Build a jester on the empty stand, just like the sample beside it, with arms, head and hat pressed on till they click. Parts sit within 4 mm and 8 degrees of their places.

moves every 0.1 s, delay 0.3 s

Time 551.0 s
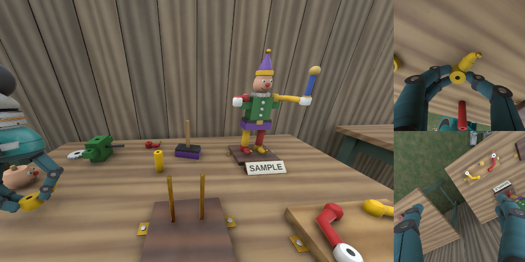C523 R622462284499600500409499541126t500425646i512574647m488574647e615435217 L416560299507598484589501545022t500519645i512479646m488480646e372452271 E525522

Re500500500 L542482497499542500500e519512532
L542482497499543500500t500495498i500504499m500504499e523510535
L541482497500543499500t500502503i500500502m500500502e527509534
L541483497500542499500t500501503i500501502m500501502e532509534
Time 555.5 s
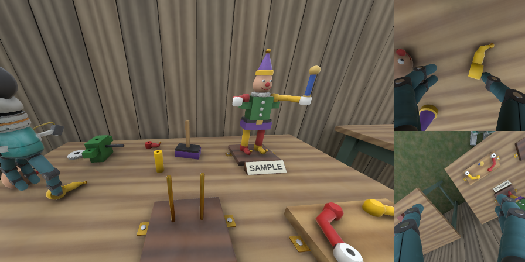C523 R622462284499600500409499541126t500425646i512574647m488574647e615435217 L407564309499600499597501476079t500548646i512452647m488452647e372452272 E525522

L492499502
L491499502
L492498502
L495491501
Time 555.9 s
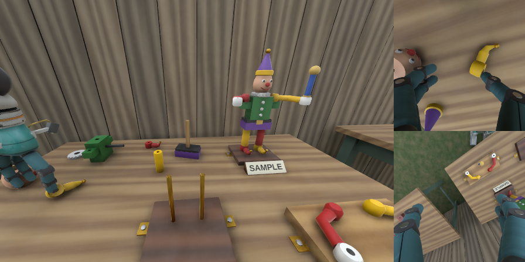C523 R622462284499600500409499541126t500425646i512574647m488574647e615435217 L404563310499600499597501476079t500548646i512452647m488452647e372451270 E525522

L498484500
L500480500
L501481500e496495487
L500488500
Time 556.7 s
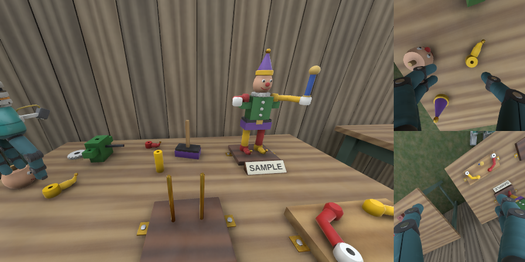C523 R622462284499600500409499541126t500425646i512574647m488574647e615435218 L401554311499600499597501476079t500548646i512452647m488452647e370447264 E525522

L524496503490487502500t500488500i500511500m500512500
L521506504488486502500i500511500
L512516502489488501500i500512500m500512500
L505514500494492500500t500499500i500501500m500501500
Lt500495499i500504499m500504499
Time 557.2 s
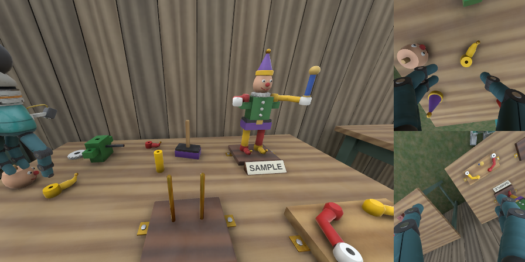C523 R622461284499600500409499541126t500425646i512574647m488574647e615435218 L406553311498600492599501485071t500544646i512456647m488456647e371449268 E525522

Lt500499500i500501500m500501500
L500500500t500495499i500505499m500505499
Lt500497500i500504500m500503500
L500504500t500496499i500503500
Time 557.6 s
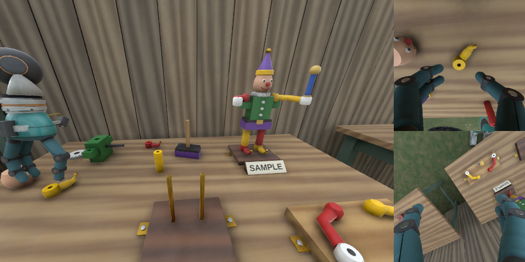C523 R622461284499600500409499541126t500425646i512574647m488574647e615435217 L409557311499598482600501497055t500537646i512464647m488465647e374454275 E525522

L500513500t500499500i500500501
L500521500i500501500
L501523501
L500519501i500501500
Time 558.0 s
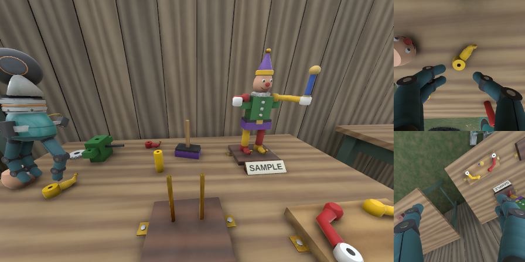C523 R622461284499600500409499541126t500425646i512574647m488574647e615435217 L409558311499598482600501497047t500532645i512468646m488469646e374454276 E525522

L500511500
L500503500
hold
hold
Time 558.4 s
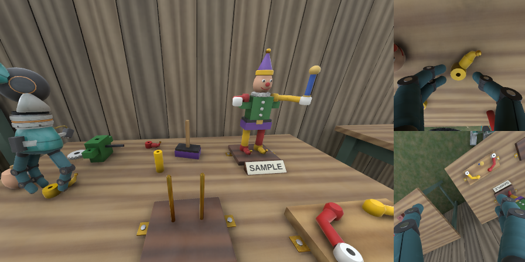C523 R622462284499600500409499541126t500425646i512574647m488574647e615435217 L409567311499598482600501497046t500532645i512469647m488469646e375458280 E525522

Lt500495500i500505500m500505500
hold
Lt500495500i500505500
Lt500495500i500505500m500504500
Lt500495500i500505500m500504500
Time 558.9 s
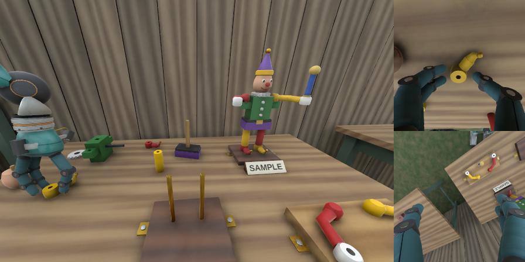C523 R622461284499600500409499541126t500425646i512574647m488574647e615435217 L409567311499598482600501497045t500532645i512470647m488470646e375458280 E525522

Lt500495500i500505500m500504500
Lt500495500i500505500m500504500
Lt500496500i500505500m500504500
Lt500496500i500505500m500504500
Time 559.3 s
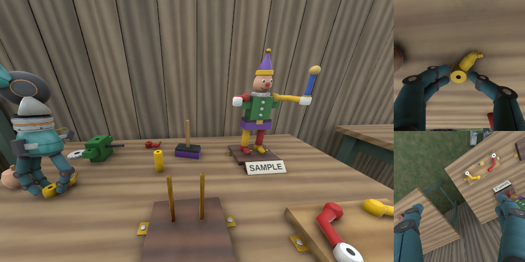C523 R622461284499600500409499541126t500425646i512574647m488574647e615435217 L409567311499598482600501497032t500525645i512476647m488475646e375458280 E525522

Lt500501500i500500499m500504500
Li500500499m500504500
Lm500501500
Lt500494498i500505499
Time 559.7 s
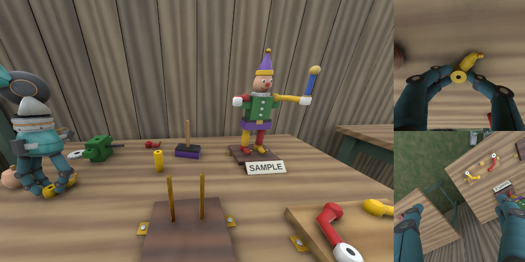C523 R622461284499600500409499541126t500425646i512574647m488574647e615435217 L409567311499598482600501497024t500521646i512480647m488480646e375458280 E525522

Lt500491498i500506499m500502499
L501496500t500493498
L504482499t500493499i500506499m500504499
L512470498500504500500t500493498i500508498m500505498
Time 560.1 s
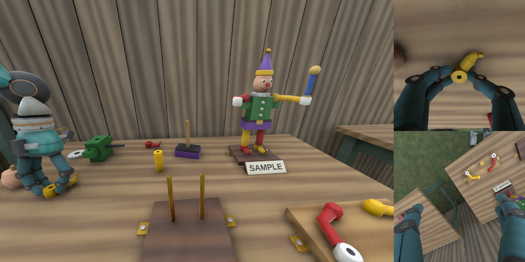C523 R622461284499600500409499541126t500425646i512574647m488574647e615435217 L409567311499598482600501497024t500522645i512480646m488481647e375458280 E525522

L528469495500512500500
L541474491499522500500t500492497i500509497m500506498
L547477490499531500500
L549478490500538500500
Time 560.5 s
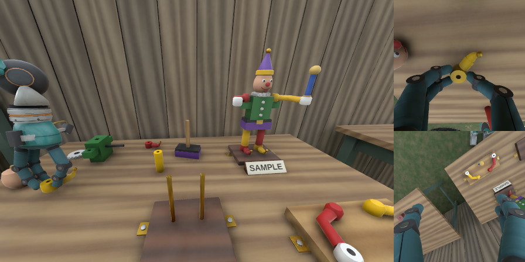C523 R622461284499600500409499541126t500425646i512574647m488574647e615435217 L412560311498598482600501495022t500520646i512480647m488481646e375456278 E525522

L550479490500541500500t500491497e522506529
L550479490500541500500
L549479490500540500500
L549479489499540499500i500509497
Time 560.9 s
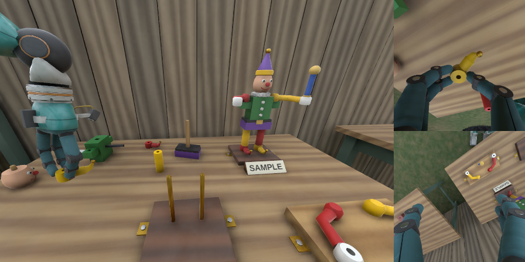C523 R622462284499600500409499541126t500425646i512574647m488574647e615435217 L430550307491598484588501453021t500520645i512480647m488482646e379457284 E525522

L549479489499540499500
L549479489500540500500t500490497
L549479489500541500500i500510497m500506498e547498526
L549479490499541500500e549495522
